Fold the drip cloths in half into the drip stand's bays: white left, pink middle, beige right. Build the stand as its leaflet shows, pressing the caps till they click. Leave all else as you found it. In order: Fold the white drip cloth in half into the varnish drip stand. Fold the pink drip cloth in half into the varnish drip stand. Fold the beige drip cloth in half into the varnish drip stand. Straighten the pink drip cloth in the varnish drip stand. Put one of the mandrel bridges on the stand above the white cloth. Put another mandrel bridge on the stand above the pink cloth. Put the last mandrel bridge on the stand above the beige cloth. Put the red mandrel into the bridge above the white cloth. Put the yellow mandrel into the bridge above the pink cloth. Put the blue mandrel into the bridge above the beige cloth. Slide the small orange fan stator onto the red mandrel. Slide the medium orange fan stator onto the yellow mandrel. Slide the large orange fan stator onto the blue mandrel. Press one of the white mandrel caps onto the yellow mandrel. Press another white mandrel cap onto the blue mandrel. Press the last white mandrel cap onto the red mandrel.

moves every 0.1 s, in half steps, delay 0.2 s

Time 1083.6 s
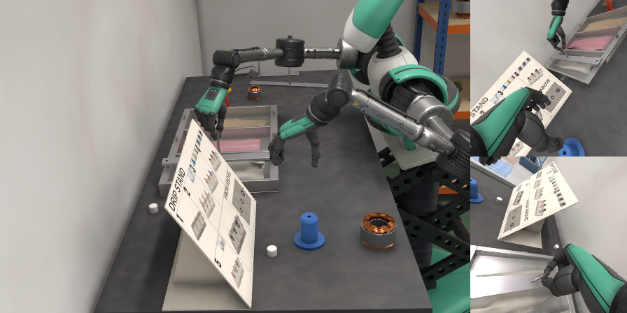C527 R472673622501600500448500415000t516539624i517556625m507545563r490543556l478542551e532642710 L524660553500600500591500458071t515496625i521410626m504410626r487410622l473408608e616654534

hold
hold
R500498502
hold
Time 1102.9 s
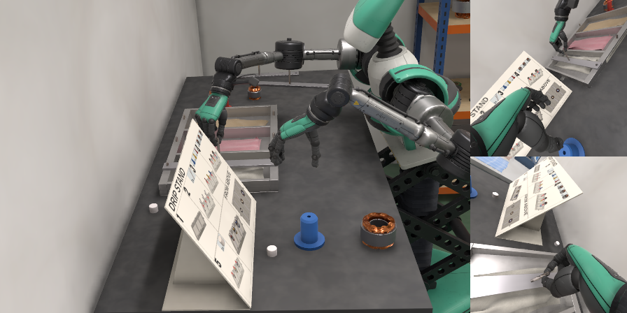C527 R472679622500600500444500417000t515538624i516556624m507545563r490543556l478542551e532645712 L524660553500600500591500458071t515496625i521410626m504410626r487410622l473408608e617654534

hold
R502498500
Rt500498500m500499503r500499502l500499501
Rt500494501i499505501m500499507r500498506l500499503
Rt500494501i499506501m500500505r500499504l500499503
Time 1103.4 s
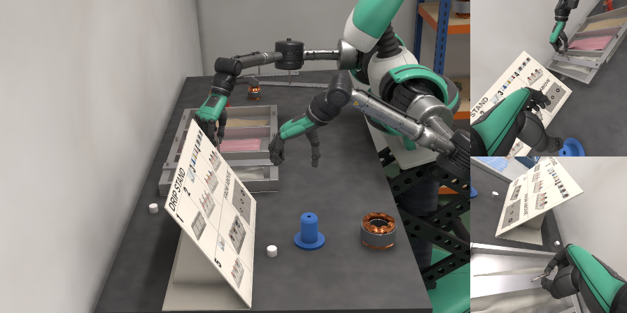C527 R472679622500600500444500417001t515535624i516558624m507544563r490543556l478542551e532645712 L524660553500600500591500458071t515496625i521410626m504410626r487410622l473408608e617654534

Ri499505501m500500503r500497504l501498506
Rt500497500m500500502r500498504
Ri500501500l501499504
Ri500501500m499500502r500500502
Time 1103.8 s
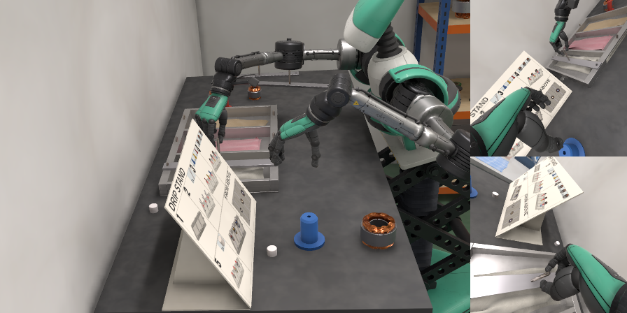C527 R472679622500600500444500417009t514530624i515564625m507544569r490541561l478540555e532645712 L524660553500600500591500458071t515496625i521410626m504410626r487410622l473408608e617654534

Rt501497500i500503500m499500502r500500502
Rm500500502
Rm500500502r500501501
Rm500500502
Rm500500502
hold
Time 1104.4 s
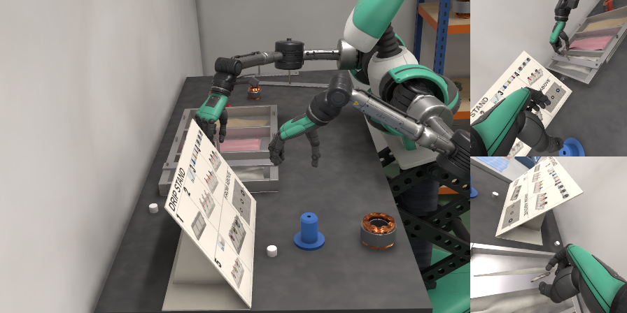C527 R472679622500600500444500417014t515526624i515567626m506543573r490540566l479539559e532645712 L524660553500600500591500458071t515496625i521410626m504410626r487410622l473408608e617654534

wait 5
R502500500
hold
hold
hold
R500478500
R501458504
R510446522502504500500e503468518
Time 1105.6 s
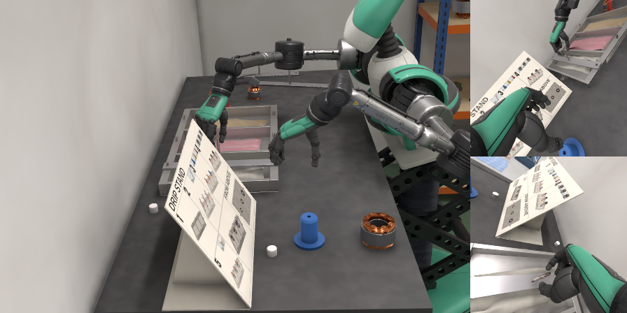C527 R472678622500600500444500417015t515526624i515568626m506543574r490540566l479539559e532644712 L524660553500600500591500458071t515496625i521410626m504410626r487410622l473408608e616654534

R516446547502510500500e502470547
R520458571500514500500e503480576
R524476587500516500500e506488589
R524488593502516500500e513494592
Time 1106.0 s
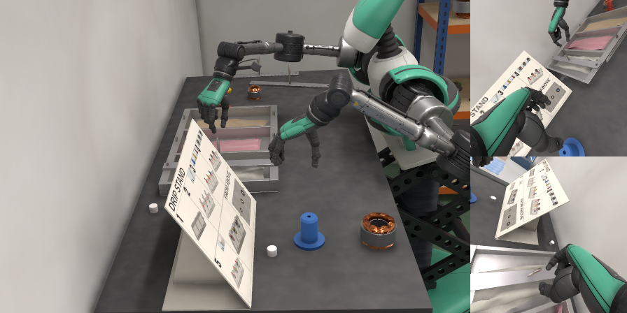C527 R475667631500600500439500421015t515526624i515568626m506543574r490540566l479539559e533639721 L524660553500600500591500458071t515496625i521410626m504410626r487410622l473408608e616654534

R522492593502518500500e521494592
R520494594500518500500
R518496594500518498500
R516496595501520498500
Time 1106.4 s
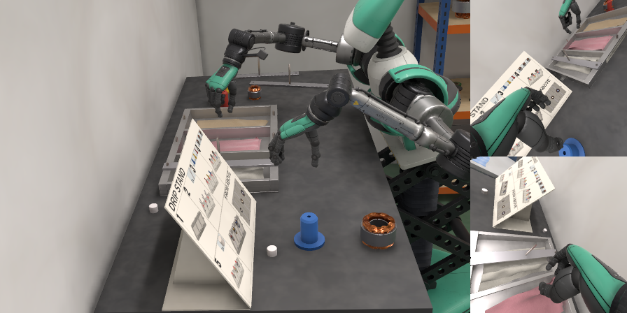C527 R479665651499600500429499430015t515526624i515568626m506543574r490540566l479539559e537638741 L524660553500600500591500458071t515496625i521410626m504410626r487410622l473408608e616654534

R516496595501520498500
R516496595500518498500e541500570
R516498595502518500500e546498569
R516498595502518500500
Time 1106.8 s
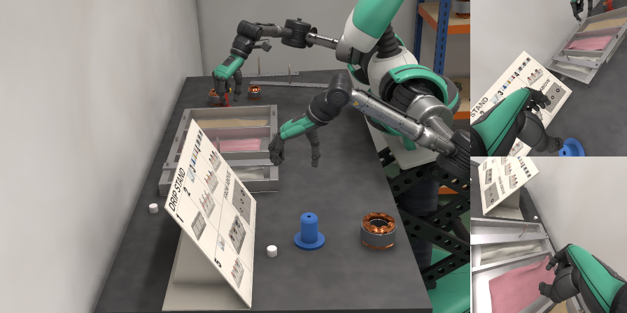C527 R483664671499600500419500441015t515526624i515568626m506543574r490540566l479539559e545639757 L524660553500600500591500458071t515496625i521410626m504410626r487410622l473408608e616654534

R516496595500518498500
R516500595500518498500
R514500595502520500500
R514498594502520500500
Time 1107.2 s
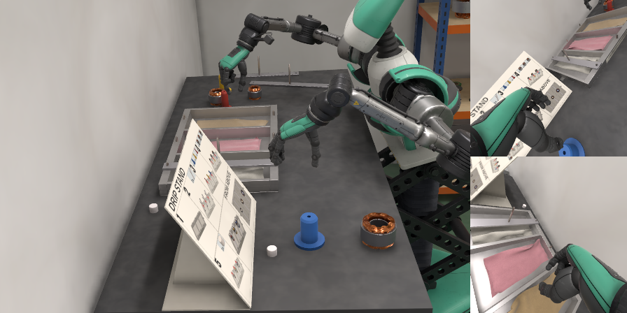C527 R486664689499600500413499451015t515526624i515568626m506543574r490540566l479539559e553640768 L524660553500600500591500458071t515496625i521410626m504410626r487410622l473408608e616654534

R516498593502518500500
R518500594500516498500e560508540
R516500595500516498500e561504536
R516500593502516500500
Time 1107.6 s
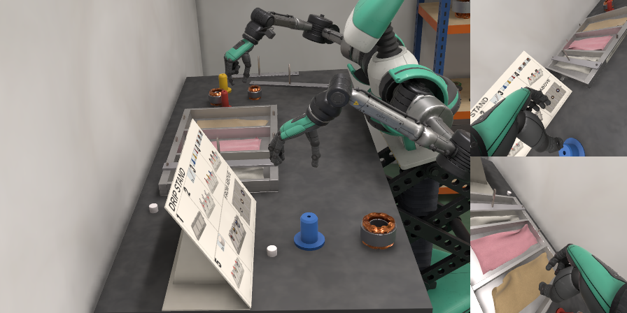C527 R489664710499600501407500464015t515526624i515568626m506543574r490540566l479539559e564643778 L524660553500600500591500458071t515496625i521410626m504410626r487410622l473408608e616654534

R518500593502516500500
R518500594500516500500
R516500595500516500500
R516502595502516500500
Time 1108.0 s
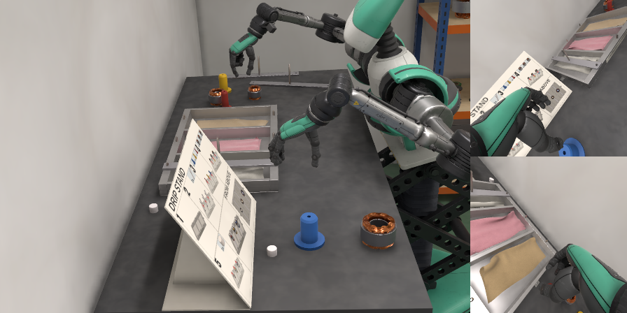C527 R493664733500600500403500477015t515526624i515568626m506543574r490540566l479539559e581645787 L524660553500600500591500458071t515496625i521410626m504410626r487410622l473408608e616654534

R518502593502516500500
R518502593500518500500
R516502595500518500500
R516502595500516500500
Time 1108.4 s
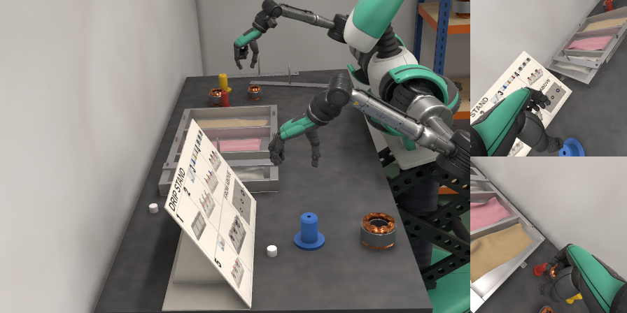C527 R496664753499600500401499489015t515526624i515568626m506543574r490540566l479539559e592648790 L524660553500600500591500458071t515496625i521410626m504410626r487410622l473408608e616654534

R516502593500516500500
R516504593502516500500
R516504593502516500500
R516502595500516500500
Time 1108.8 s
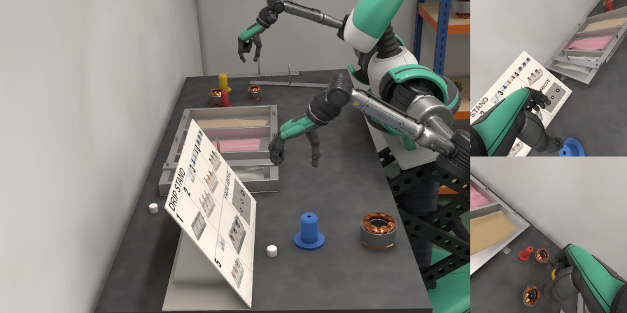C527 R499665771499600500400499500015t515526624i515568626m506543574r490540566l479539559e599649790 L524660553500600500591500458071t515496625i521410626m504410626r487410622l473408608e616654534

R514504595500516500500
R514504594500516500500
R514504594502514500500e507506502
R514506594502510500500e502506501
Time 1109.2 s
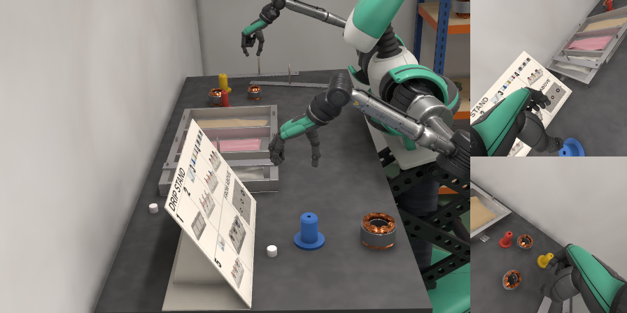C527 R502666794500600500401500513015t515526624i515568626m506543574r490540566l479539559e605649791 L524660553500600500591500458071t515496625i521410626m504410626r487410622l473408608e616654534

R512506594500508500500e498504500
R512506594500510500500
R514510594502510500500
R514512594502510501500
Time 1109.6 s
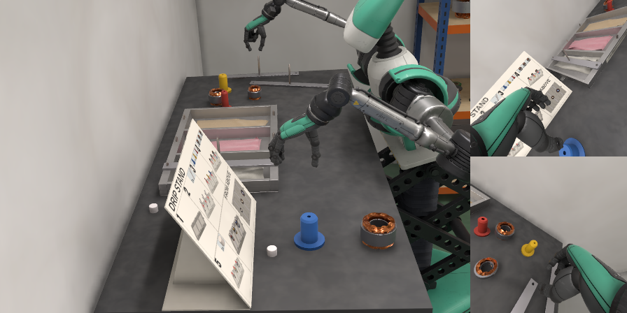C527 R505667814500600500402500520015t515526624i515568626m506543574r490540566l479539559e605650791 L524660553500600500591500458071t515496625i521410626m504410626r487410622l473408608e616654534

R511516592502510501500
R510526588502510500500
R508534580502512500500
R506542556
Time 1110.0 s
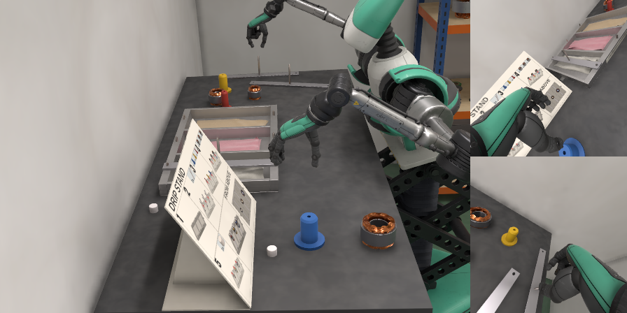C527 R507670832500600500403500526015t515526624i515568626m506543574r490540566l479539559e603650791 L524660553500600500591500458071t515496625i521410626m504410626r487410622l473408608e616654534

R503540528
R500526508
R500508502
hold
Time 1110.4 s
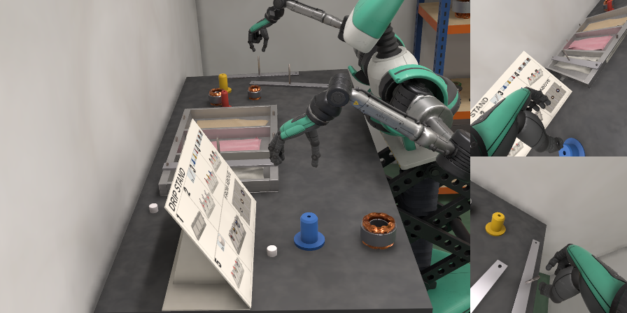C527 R508679842500600501405500530015t515526624i515568626m506543574r490540566l479539559e600650791 L524660553500600500591500458071t515496625i521410626m504410626r487410622l473408608e616654534

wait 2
R500504498
R500508498
R500512498498500500500
R499514496
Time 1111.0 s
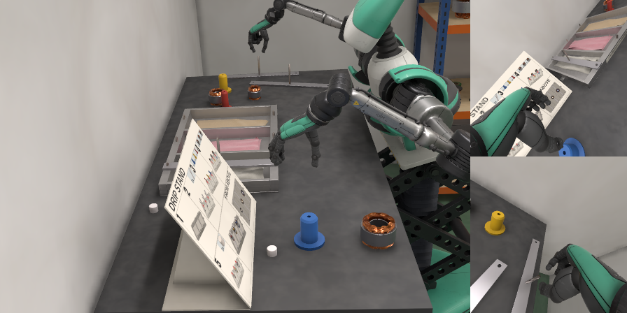C527 R508680842500600501405500530015t515526624i515568626m506543574r490540566l479539559e600650791 L524660553500600500591500458071t515496625i521410626m504410626r487410622l473408608e616654534

R500516498
R500516498t500501500i500499500
R500516498
R500518500t500502500i500498500
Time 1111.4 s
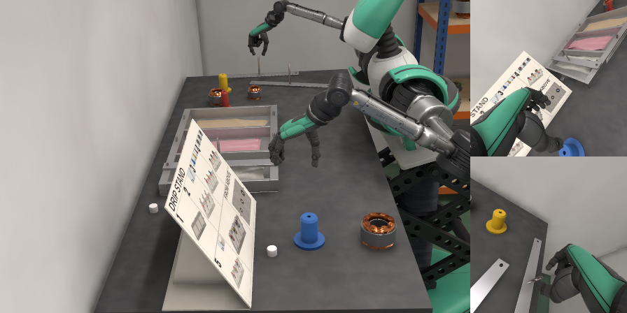C527 R508683842500600500405500530015t515526624i515568626m506543574r490540566l479539559e601650791 L524660553500600500591500458071t515496625i521410626m504410626r487410622l473408608e616654534

R500518500t500504499i500495499
R500516500t500501500i500498500
R500512500
R500510500
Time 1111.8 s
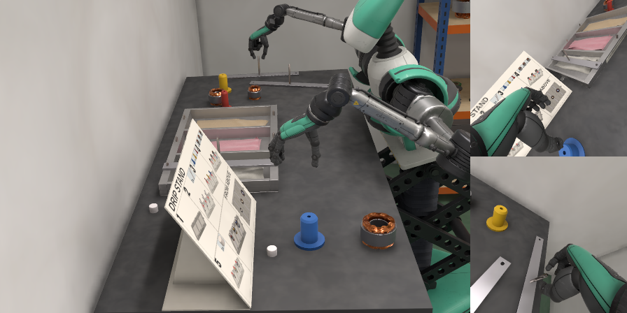C527 R508687841500600500405500530010t515529624i515564625m506543574r490540566l479539559e602650791 L524660553500600500591500458071t515496625i521410626m504410626r487410622l473408608e616654534

hold
hold
hold
hold
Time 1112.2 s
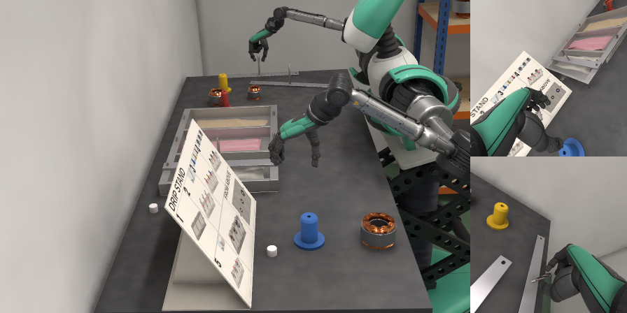C527 R508689841500600500405500530011t515528624i515565626m506543574r490540566l479539559e602650791 L524660553500600500591500458071t515496625i521410626m504410626r487410622l473408608e616654534

Rt500502500i500498500
Rt500504499i500495499
R502500501t500501500i500497500
Rt500502499i500497499
Rt500508498i501492497m500500498r500500499l500500499
R500498500t500500501i499500500m500501500r500500501l500500501
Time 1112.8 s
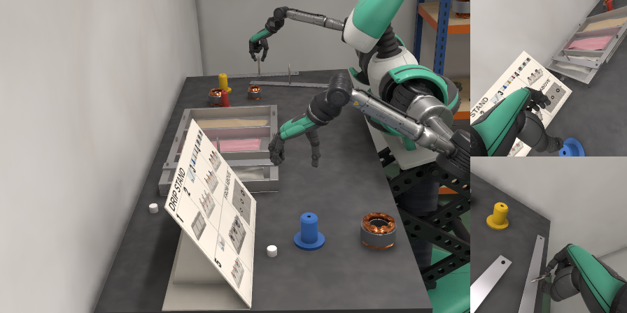C527 R508689842500600500405500530007t515530624i516561625m506543574r490540566l479539559e602650791 L524660553500600500591500458071t515496625i521410626m504410626r487410622l473408608e616654534

Rt500504499i500495499m500500499r500500499l500500499
Rt501509497i502489496m500500497r500500497l500501498
Rt501513496i502486496l501500497
Rt501512496i502487495m500500497r500500497l501501497
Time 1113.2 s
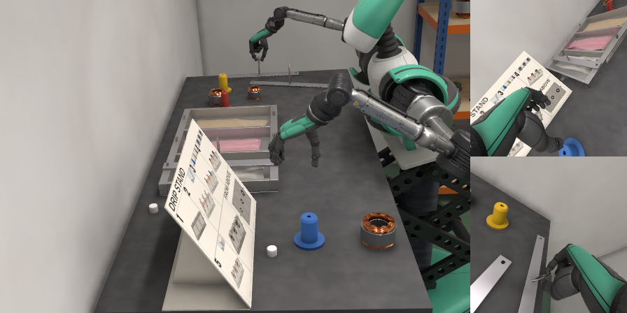C527 R508689842500600500405500530001t515535623i516558624m506544573r490540565l479539559e602650791 L524660553500600500591500458071t515496625i521410626m504410626r487410622l473408608e616654534

Rt501513496i502486495m500500497r500500497
Rt501514495i502485494m500500497l500500498
Ri503485494m500500497r500500497l500500498
Rt502515495i503484494m500500497l500500498
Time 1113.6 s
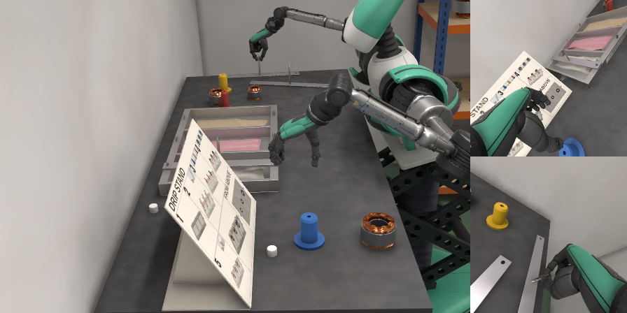C527 R508689842500600500405500530000t516537623i516555624m507544568r490540561l479540555e602650791 L524660553500600500591500458071t515496625i521410626m504410626r487410622l473408608e616654534

Rm500500497r500501497l500501498
hold
Ri502484493m500501498l500501498
Rm500501498r499501499
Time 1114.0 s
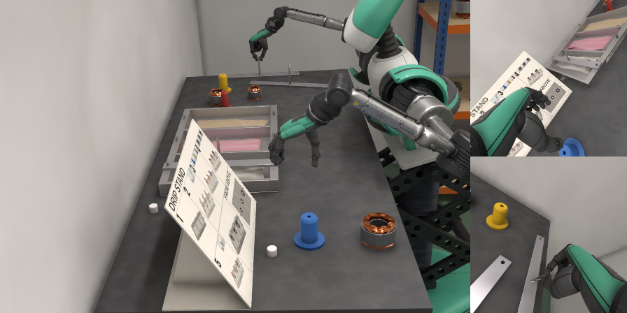C527 R508689842500600500405500530000t516537623i516555625m507544564r491541557l479541552e602650791 L524660553500600500591500458071t515496625i521410626m504410626r487410622l473408608e616654534

hold
hold
Rr500501499l500501500
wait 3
R500498500
R500492500
R500486500
R500480500
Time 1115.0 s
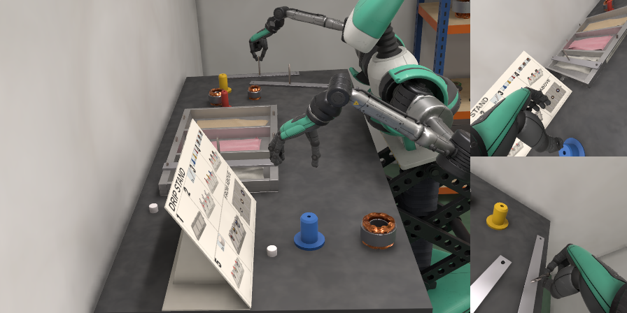C527 R508689842500600500405500530000t516537623i516554625m507545563r490543556l478542551e602650791 L524660553500600500591500458071t515496625i521410626m504410626r487410622l473408608e616654534

R501478498
R501476498t501517494i503483493
R500478498
R500480500
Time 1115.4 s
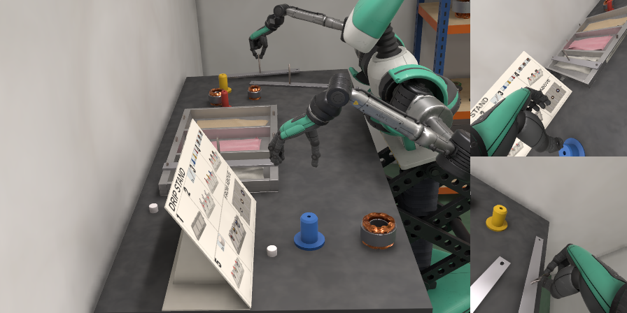C527 R508685842500600500405500530000t516537623i516554625m507545563r490543556l478542551e601650791 L524660553500600500591500458071t515496625i521410626m504410626r487410622l473408608e616654534

R500480498
R500478498
R501480498
R501480498
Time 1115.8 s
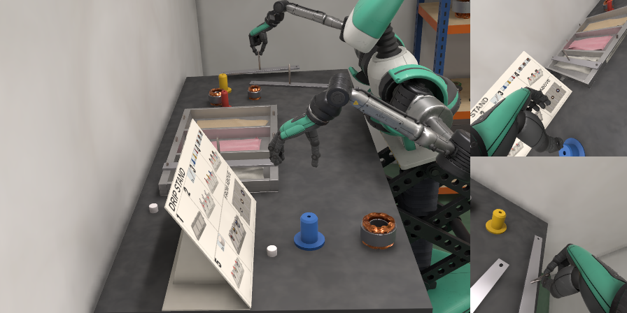C527 R508681841500600500405500530000t515537623i516554625m507545563r490543556l478542551e601650791 L524660553500600500591500458071t515496625i521410626m504410626r487410622l473408608e616654534

R500482498
R500488498
hold
R502496500
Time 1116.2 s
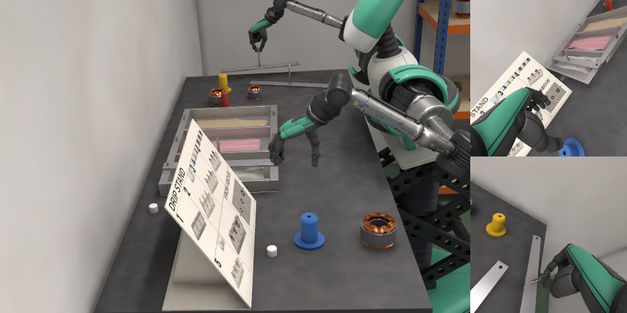C527 R508678841500600500405500530000t515537623i516554625m507545563r490543556l478542551e600650791 L524660553500600500591500458071t515496625i521410626m504410626r487410622l473408608e616654534

hold
Rt503517493
hold
hold
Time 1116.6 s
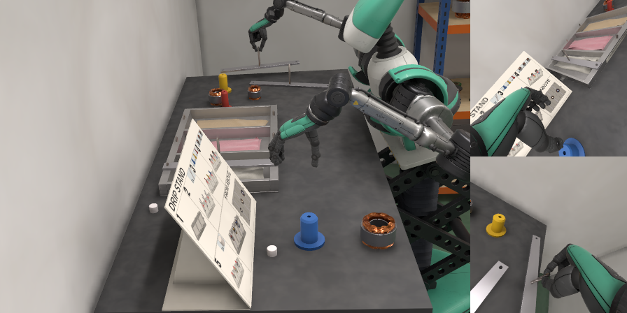C527 R508678841500600500405500530000t515537623i516554625m507545563r490543556l478542551e600650791 L524660553500600500591500458071t515496625i521410626m504410626r487410622l473408608e616654534

R502482500
R501466498
R501448496
R499436490
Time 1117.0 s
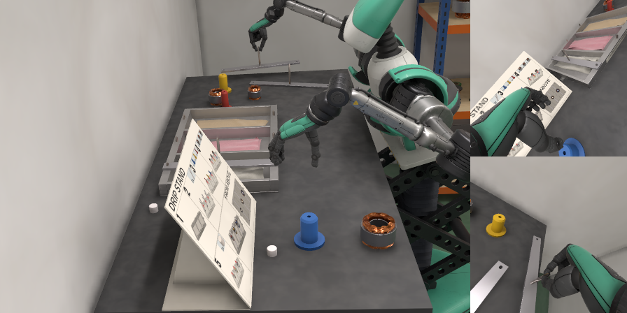C527 R508677841500600500405500530000t515538623i516555625m507545563r490543556l478542551e600649791 L524660553500600500591500458071t515496625i521410626m504410626r487410622l473408608e616654534

R496436478500502500500
R495446464500504498500
R493462448500504498500
R492474436500504500500
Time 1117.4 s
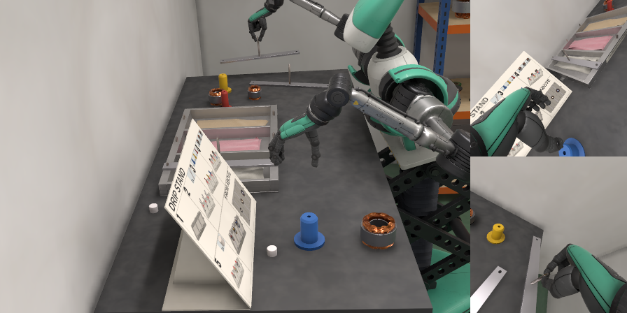C527 R508665839500600500405500531000t515538623i516555625m507545563r490543556l478542551e597648790 L524660553500600500591500458071t515496625i521410626m504410626r487410622l473408608e616654534

R491484432500504500500
R491490432
R489496433498502499500t503516494i503482492
R487498431498502500500
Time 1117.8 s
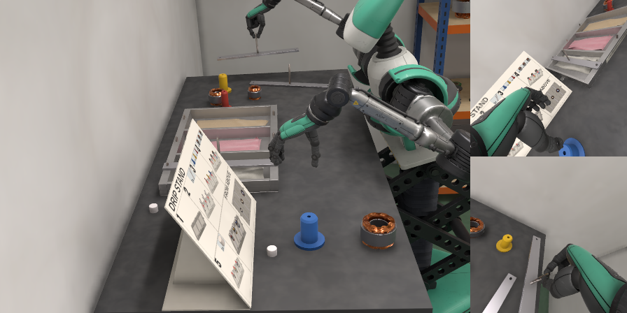C527 R506659825500600501406500534000t515538623i516555625m507545563r490543556l478542551e600648790 L524660553500600500591500458071t515496625i521410626m504410626r487410622l473408608e616654534

R487498431498502500500
R488498431
R487498431500502500500
R487498431t505516494
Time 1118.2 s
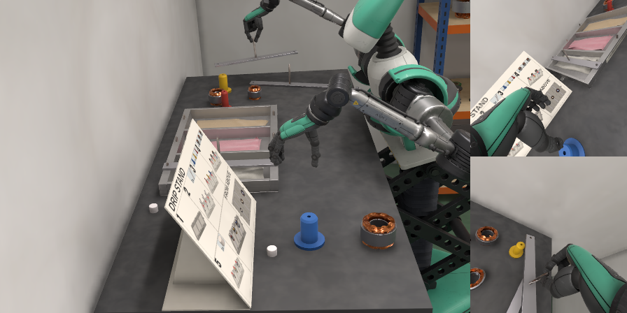C527 R503659810500600500407500536000t515538623i521554625m507545563r490543556l478542551e601648791 L524660553500600500591500458071t515496625i521410626m504410626r487410622l473408608e616654534

R485498432
R485498434498502500500
R485498434t508516494
R487500431
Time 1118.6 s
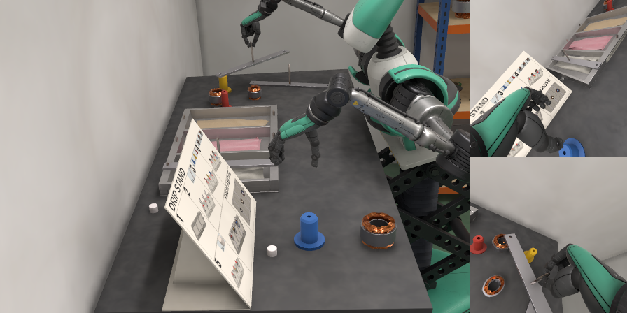C527 R500659797500600500407500537000t514538623i521553625m507545563r490543556l478542551e600648790 L524660553500600500591500458071t515496625i521410626m504410626r487410622l473408608e616654534

R487500431500502498500
R485500434
R485498432t508517493i499482491e472494497
R485498432498502500500
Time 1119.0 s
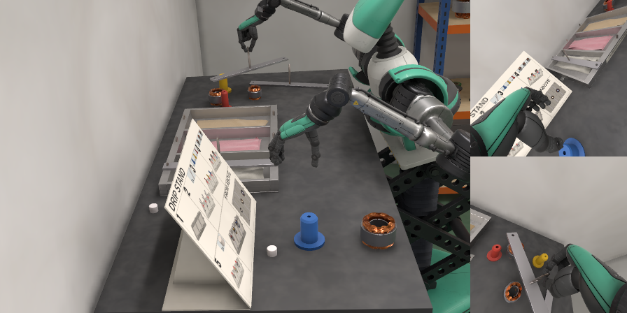C527 R497660783500600500408500538000t515538623i521553625m507545563r490543556l478542551e596648790 L524660553500600500591500458071t515496625i521410626m504410626r487410622l473408608e616654534

R487498433
R487504433t498514495i502487494
R485504434r500501500
R485504434t495499502i500502502m499499512r500498510l501497509
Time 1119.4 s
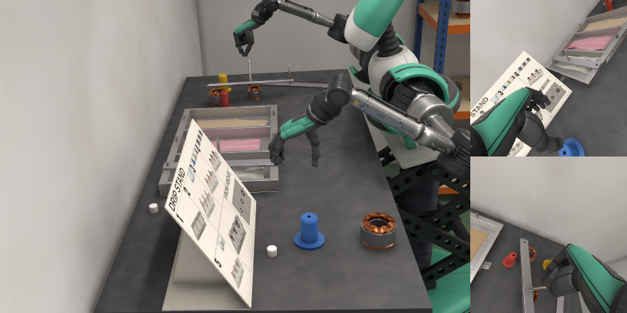C527 R494660768500600499408500540000t521541622i517550623m507545563r490543556l478542551e589647789 L524660553500600500591500458071t515496625i521410626m504410626r487410622l473408608e617653534

R492502459t496500502
Rt497501501i500499501m500500509e498486500
hold
Rt500510496i501489496m500500498r500500499l500500499
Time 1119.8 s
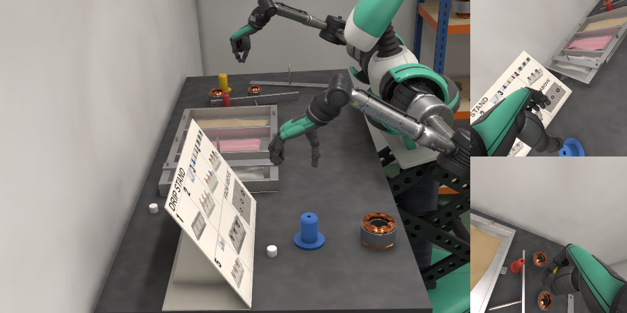C527 R491661755500600500408500540000t516540625i517553626m506543573r490540565l479539559e582646787 L524660553500600500591500458071t515496625i521410626m504410626r487410622l473408608e617653534

Rt501518493i503481492m500500497r500500497l500500497
Rt501515494i503485494m500500497l501500497
Rt500505498i501495498m500500497r500500497l501501497
Rt500503499i499497499m500500497r500500497l501501497
